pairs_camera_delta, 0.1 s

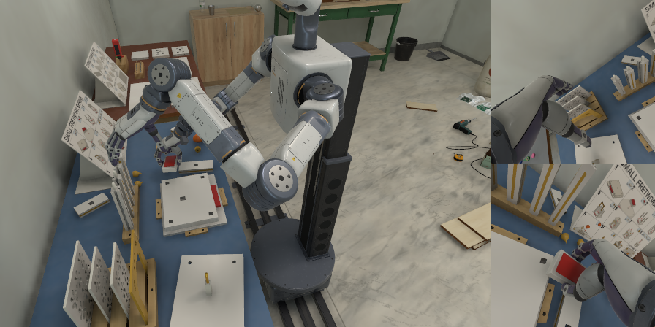R -305 -3 1279, 1 77 64, -100 3 -3, 48, tips 15 17 124, 24 81 125, 6 81 125, -10 42 56, -22 42 51. L -265 -30 786, 2 78 63, 97 -16 18, 96, tips 15 12 123, 21 -106 124, 4 -106 125, -13 -107 122, -28 -104 102. Base. Camera 895, -1 -78 -63

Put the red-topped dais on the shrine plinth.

R: position x=+22 y=+31 z=-39 rotation rx=-0.1 ry=-3.5 rz=-2.8 grip=-15 thumb thumb_x=+2 thumb_y=+28 thumb_z=-7 index index_x=-1 index_y=-14 index_z=-2 middle middle_x=+0 middle_y=-16 middle_z=-4 ring ring_x=+0 ring_y=+0 ring_z=+0 little little_x=+0 little_y=+0 little_z=+0 | L: position x=+0 y=+0 z=+0 rotation rx=+0.0 ry=+0.0 rz=+0.0
